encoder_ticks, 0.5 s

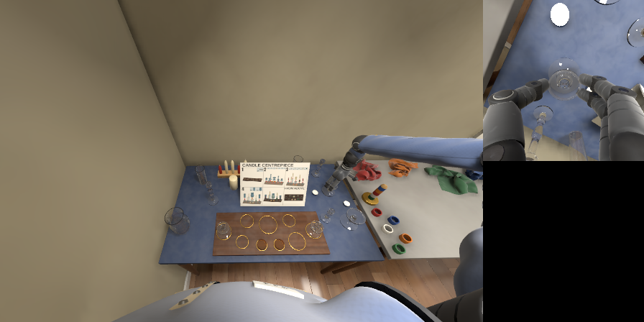R joints 80 58 -117 77 -54 2 -12, 737 -619 93, 1 0 -100, -55 83 0, 52, tips 0 -37 176, 15 37 178, -15 38 178. Torso joints 911. Base. Camera 138 -11 986, 68 0 -74, -1 -100 -1
2959,2706,719,2926,1432,2066,1911,52,0,-37,176,15,37,178,-15,38,178,911,0,0,2048

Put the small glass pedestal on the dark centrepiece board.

3022,2770,719,3113,1377,1996,1983,37,0,-11,168,15,16,173,-15,17,173,910,0,0,2048
